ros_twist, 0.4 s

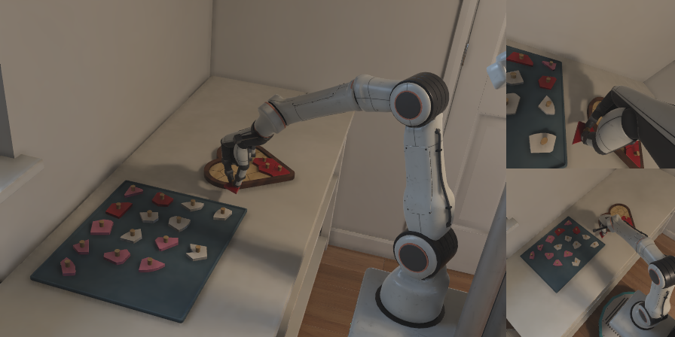R 616 -235 861, -1 3 -100, 82 -57 -3, 0, tips 22 52 177, 23 82 178, 9 63 91, -15 60 81, -31 59 74. Base. Camera 157 1191 1775, 24 -83 -50, -95 -31 7

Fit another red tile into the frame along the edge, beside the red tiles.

twist: {linear: {x: 0.003, y: -0.170, z: 0.002}, angular: {x: 0.00, y: -0.01, z: 0.45}}
gripper: {position: 0.000}
thumb: {thumb_x: 0.000, thumb_y: 0.000, thumb_z: 0.000}
index: {index_x: 0.000, index_y: 0.000, index_z: 0.000}
middle: {middle_x: 0.000, middle_y: 0.000, middle_z: 0.000}
ring: {ring_x: 0.000, ring_y: 0.000, ring_z: 0.000}
little: {little_x: 0.000, little_y: 0.000, little_z: 0.000}
cmd_vel: {linear: {x: 0.000, y: 0.000}, angular: {z: 0.000}}
